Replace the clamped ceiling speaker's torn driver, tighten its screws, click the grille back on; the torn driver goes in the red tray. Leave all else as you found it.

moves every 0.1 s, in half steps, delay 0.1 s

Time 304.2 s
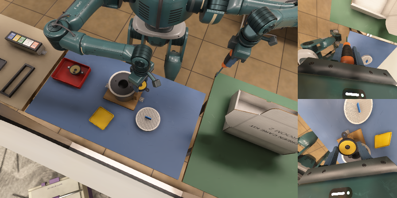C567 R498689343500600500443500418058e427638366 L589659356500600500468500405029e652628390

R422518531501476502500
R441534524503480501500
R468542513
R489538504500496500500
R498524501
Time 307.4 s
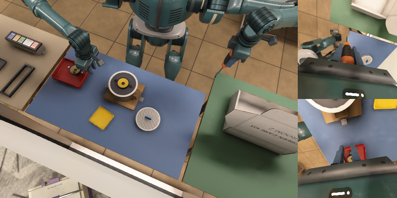C567 R440701367500600499462500408021e389641418 L589659356500600500468500405029e652628391

R420556533500498500500
R450550521
R476540510
R494524502
hold
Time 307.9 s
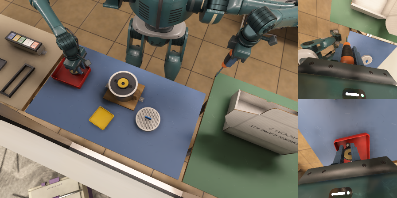C567 R426713373500600500463500407021e388641435 L589659356500600500468500405029e652628390

hold
hold
R502508499
R501518497
R500522500
R500518500
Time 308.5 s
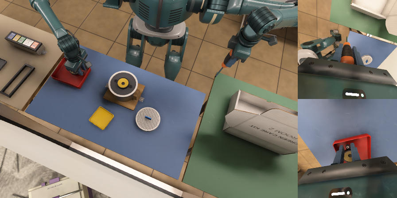C567 R426716373500600500463500407021e388641434 L589659356500600500468500405029e652628390

R500510500
hold
hold
R500500500500500500497
hold
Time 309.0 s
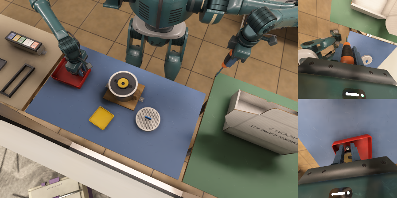C567 R426718373500600500463500407019e388642434 L589659356500600500468500405029e652628390

R500500500500500500497
hold
R500500500500500500497
hold
R500500500500500500497
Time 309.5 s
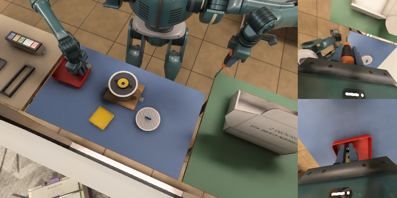C567 R426718373500600500463500407012e388642434 L589659356500600500468500405029e652628390

hold
R500500500500500500497
hold
hold
hold
R500488500
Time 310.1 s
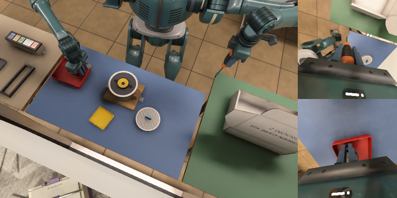C567 R426718373500600500463500407007e388642434 L589659356500600500468500405029e652628390

R502472499
R509452497
R520440491
R546436480
R574440469
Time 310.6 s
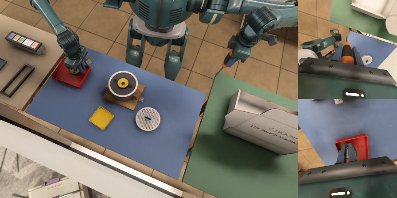C567 R429708371500600499462500407007e388641434 L589659356500600500468500405029e652628390

R588446462
R594450460e519494388
R596462459500502500500
R598474458
R602486457
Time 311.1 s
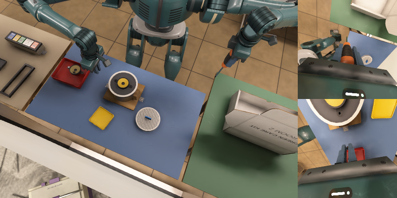C567 R453695361500600500462500408007e391640409 L589659356500600500468500405029e652628390

R603492455
R604498457e570496394
R602500457
R596504459
R587510464500502500500
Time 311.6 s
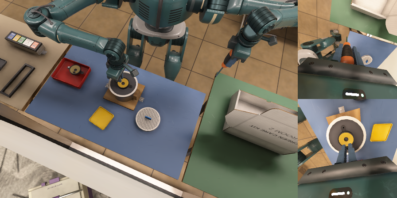C567 R480693350500600500462500408007e408640380 L589659356500600500468500405029e652628390

R556522477
R526530489
R506522498
hold
hold
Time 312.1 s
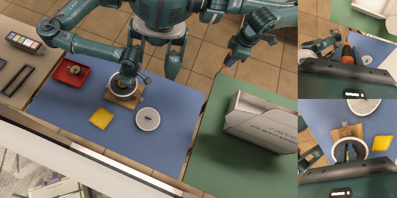C567 R490698346500600500461500408007e419643371 L589659356500600500467500405029e652628390

hold
R500502500
R500506500
R500508500
R500508500
R500508500
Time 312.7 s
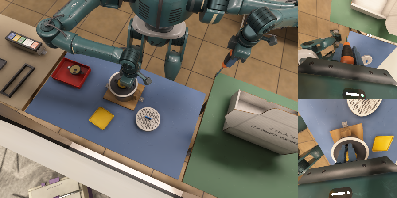C567 R490700346500600500461500408007e419644371 L589659356500600500468500405029e652628390

R500508500
R500500500
hold
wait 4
R500496500
R500492500
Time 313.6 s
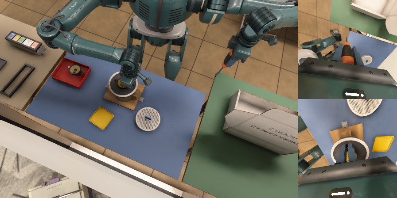C567 R490700346500600500461500408007e419644371 L589659356500600500468500405029e652628390

R500492500
hold
hold
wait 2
R497504499
R497506499
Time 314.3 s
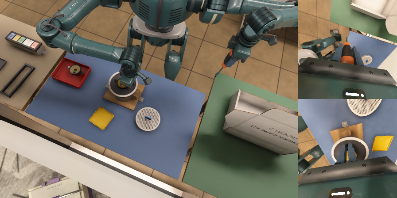C567 R490699346500600500461500408007e419643371 L589659356500600500468500405029e652628390

R500508500
R500508500
R500508500
R500500500
hold
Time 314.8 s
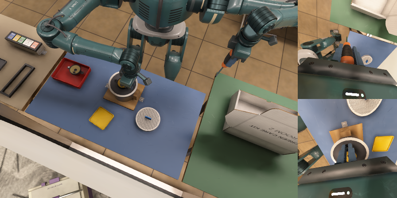C567 R490700346500600500461500408007e419644371 L589659356500600500468500405029e652628390

hold
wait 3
R500496500
R500490500
hold
hold
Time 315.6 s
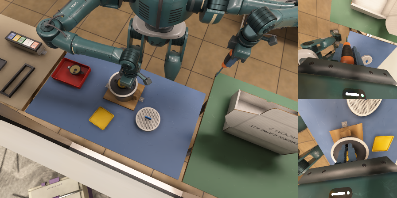C567 R490699346500600500461500408007e419644371 L589659356500600500468500405029e652628390

hold
R500502500
hold
R500502500
R500502500
hold
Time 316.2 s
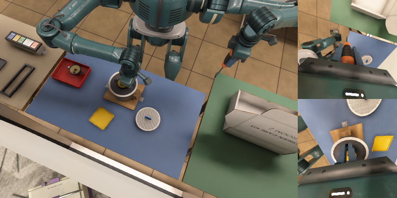C567 R490699346500600500461500408007e419644371 L589659356500600500468500405029e652628390

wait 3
R500502500
R500504500
R500504500
R501504502
R501504502
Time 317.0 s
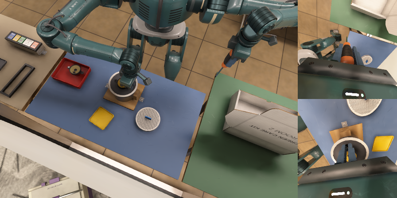C567 R490700346500600500461500408007e419644371 L589659356500600500468500405029e652628390

R500504500
R500504500
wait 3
R501504502
R502504499
R501502497
R499502498
R496502501
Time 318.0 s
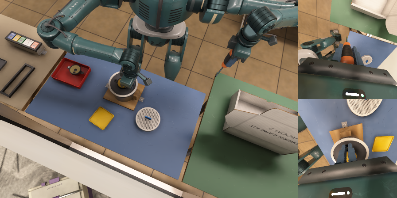C567 R490700346500600500461500408007e419644371 L589659356500600500468500405029e652628390

R496504501
hold
R499502503
R499502504
R499504504
R503504501
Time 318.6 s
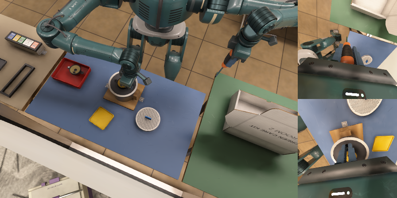C567 R490700346500600500461500408007e419644371 L589659356500600500468500405029e652628390

R504504501
R504502501
R502500499
R499500498
R499502498
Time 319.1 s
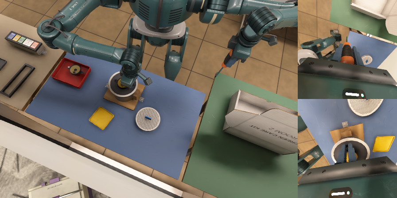C567 R490700346500600500461500408007e419644371 L589659356500600500468500405029e652628390

R500504500
R500504500
R500504500
R501504502
hold
R500506500
hold
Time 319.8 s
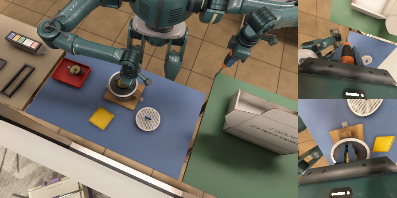C567 R490701346500600500461500408007e419645371 L589659356500600500468500405029e652628390

R500504500
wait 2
R500502500
R501502502
hold
R501502497
R499504498
R498504501
R498502501
R497502499
R496504501
R497504503
R499502503
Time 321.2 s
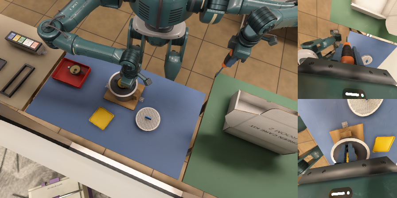C567 R490701346500600500461500408007e419645371 L589659356500600500468500405029e652628391

hold
R499504504
hold
R501504504
R503504503
hold
R504502501
hold
R504504499
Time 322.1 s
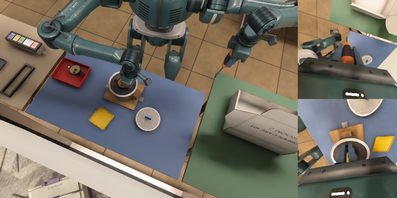C567 R490701346499600500461500408007e420645371 L589659356500600500467500405029e652628390

R503502497
hold
R501502496
R500500500500500500500
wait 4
R500500500500500500509
hold
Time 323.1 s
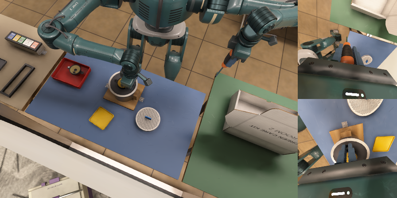C567 R490701346499600500461500408007e420645370 L589659356500600500468500405029e652628390

hold
hold
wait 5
R498486501
R496468501500500500505
R470462512
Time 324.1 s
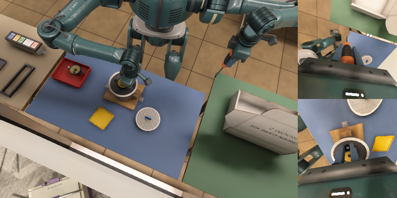C567 R490699346499600500461500408016e420644370 L589659356500600500468500405029e652628390

R435472526
R402488540
R385500547
R380506551
R380508551500498500500
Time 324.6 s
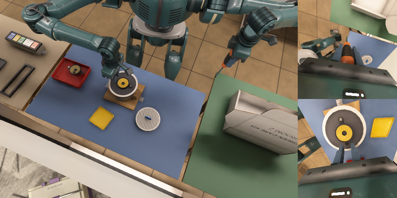C567 R469695355499600500461500408021e404641385 L589659356500600500467500405029e652628391

R382512550
R381518549
R381524549502500499500
R382530550
R384534550
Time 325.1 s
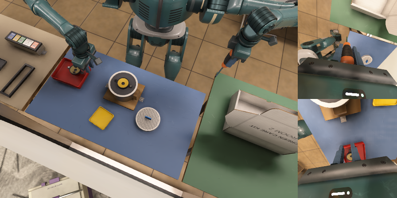C567 R438699368500600500462500408021e389641421 L589659356500600500468500405029e652628391

R383534548
R391536545
R400540542500498500500
R428542531
R463540515
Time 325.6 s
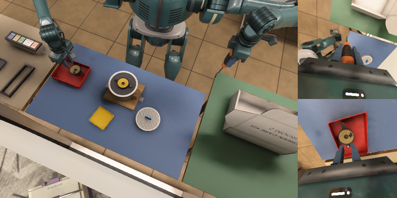C567 R408710380501600500462500407021e390636450 L589659356500600500468500405029e652628390

R489528504
R500512500
hold
R502500499
hold
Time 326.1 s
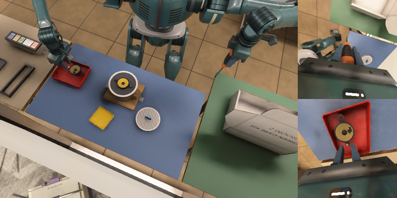C567 R407714381500600500463500407021e390636450 L589659356500600500468500405029e652628390

R499506498
R499516498
R500522500
R500520500
R500512500
R500506500
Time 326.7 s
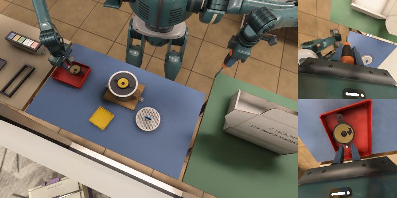C567 R407718380500600500463500407021e389637449 L589659356500600500467500405029e652628390

hold
R500500500500500500497
hold
R500500500500500500497
R500500500500500500497
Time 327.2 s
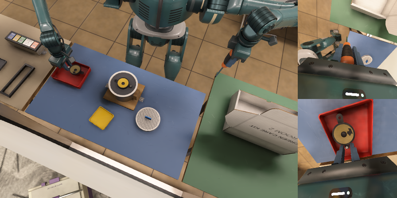C567 R407718380500600500463500407018e389637448 L589659356500600500468500405029e652628390

hold
R500500500500500500497
hold
R500500500500500500497
hold
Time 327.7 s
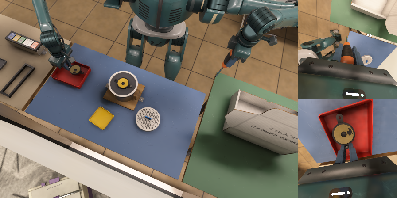C567 R407718380500600500463500407012e389637448 L589659356500600500468500405029e652628390

R500500500500500500497
hold
hold
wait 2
R500488500
R502472499
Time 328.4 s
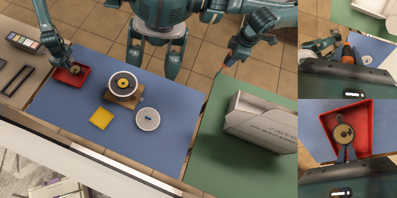C567 R407718380500600500463500407008e389637448 L589659356500600500468500405029e652628390

R509454497
R522444490
R552448478
R581458466
R596464459
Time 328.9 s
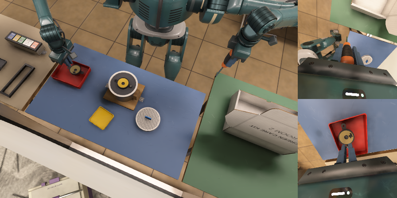C567 R417705376500600500463500407008e389638444 L589659356500600500468500405029e652628390

R598464458500502500500
R596464459e496508402
R596464459e506502392
R598468458e513498388
R600474460e522500385
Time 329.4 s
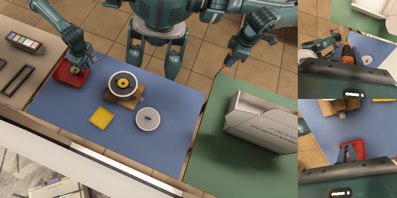C567 R443696366500600500462500408008e389640418 L589660356500600500467500405029e652628390

R602482457e536502380
R602490459e545502383
R597500461
R583510465
R554522478
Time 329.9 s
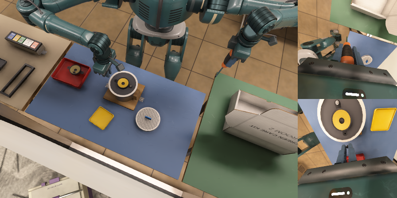C567 R466694356500600500462500408008e398640394 L589659356500600500468500405029e652628390

R524528490
R506520498
hold
R500502500
hold
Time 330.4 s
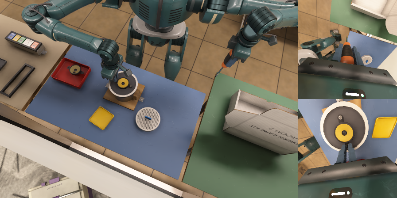C567 R471698354500600500462500408008e403643387 L589659356500600500468500405029e652628390

R500500500500502500500
R498504501
R498508501
R498510501
R500510500
R500510500
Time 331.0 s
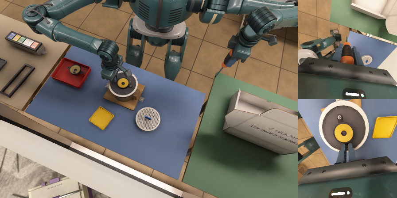C567 R471700354500600500461500408008e403644387 L589659356500600500468500405029e652628390

R500508500
R500506500
hold
R500500500
hold
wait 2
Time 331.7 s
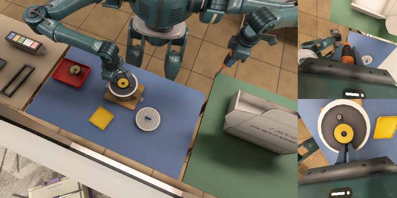C567 R471701354500600500461500408008e403645387 L589659356500600500468500405029e652628390

hold
hold
R499500498500500500509
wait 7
R500496500
R500482500
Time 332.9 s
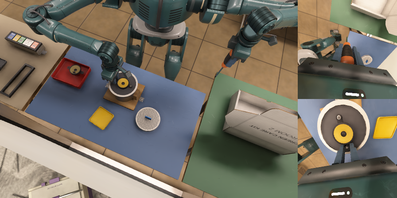C567 R471701354500600500461500408017e403645387 L589659356500600500468500405029e652628390

R498464501500502500500 L496500499
R489452506500514500500 L478500499
R477452512500532500500 L456498496500502500500
R458466520500556500500 L423496492500504500500
R446484527500574500500 L397496488500504500500
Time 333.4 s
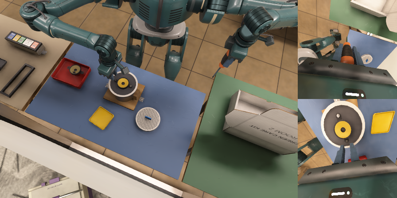C567 R469692355500600500451500413017e401641389 L585659356500600500467500406029e650624387

R439492531501582502500 L380496488500506500500e422416412
R437494532501584502500 L373496488e405420414
R439494531500584500500 L372496489499506503500e393428420
R439494531500584500500 L373496488499506503500
R437496532501584502500 L373496488499506503500
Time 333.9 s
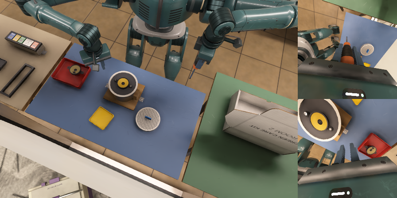C567 R452689364501600500404500474017e391639411 L552658352501600500462500408029e622602361

R435500533501584502500 L373496488501506502500
R436508534500580500500 L373496486501506502500
R438514534500572500500 L373498486498504501500
R450514526501556502500 L373504486498504501500
R466510518501536502500 L375510487499506503500
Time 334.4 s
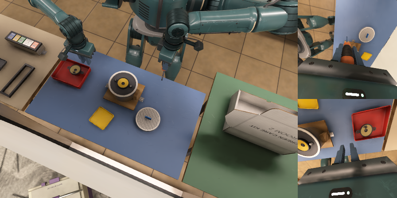C567 R436690371500600500408500538017e388639429 L522658349501600500458500409029e597596351

R484506508500518500500 L381520485
L391524488499504503500
L416522490
R500500500 L444516491498502501500
L473506494
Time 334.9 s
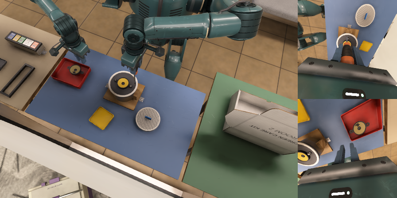C567 R432692374500600500416500554017e388638435 L493663347500600500455500411029e568599348

hold
hold
hold
hold
hold
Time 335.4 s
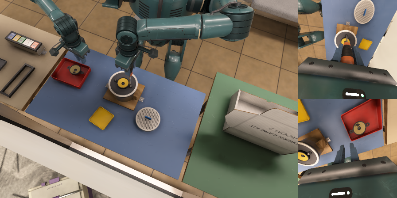C567 R432692374500600500415500553017e388638435 L490663346500600499454499411029e565600348

L502506499
L503510501
L501512502
L501508502
L500508500
L500508500
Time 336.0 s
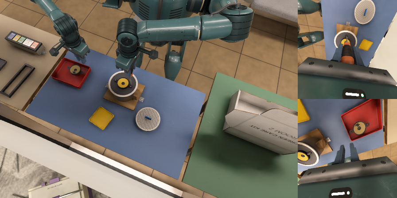C567 R432692374500600500415500553017e388638435 L490665346500600499454499411029e565601347

L500510500
L499510503
L500512500
L500512500
L500512500
